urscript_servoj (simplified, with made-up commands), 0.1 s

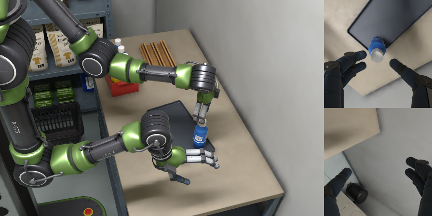R joints 9 -7 125 0 -106 -1, 524 -290 237, 78 -11 -62, 61 -9 78, 100, tips 0 -59 146, 12 58 147, -12 58 147. L joints -30 33 66 -40 -92 -102, 626 -14 176, 0 1 -100, 61 79 0, 42, tips 0 30 145, 12 -29 146, -12 -29 146. Torso joints 800. Base. Camera 249 -890 1153, 17 68 -71, 98 -22 3
right: servoj([0.1547, -0.1156, 2.1767, 0.0023, -1.8543, -0.0107])
right: rq_move(54)
right: set_thumb([0.000, -0.059, 0.146])
right: set_index([0.012, 0.058, 0.147])
right: set_middle([-0.012, 0.058, 0.147])
left: servoj([-0.5262, 0.5690, 1.1539, -0.6947, -1.6032, -1.7732])
left: rq_move(171)
left: set_thumb([0.000, 0.030, 0.145])
left: set_index([0.012, -0.029, 0.146])
left: set_middle([-0.012, -0.029, 0.146])
set_torso([0.800])
set_base([0.000, 0.000, 0.0000])

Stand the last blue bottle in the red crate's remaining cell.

right: rq_move(53)
left: servoj([-0.5286, 0.5738, 1.1460, -0.6929, -1.5969, -1.7658])
set_base([0.000, 0.000, -0.0002])
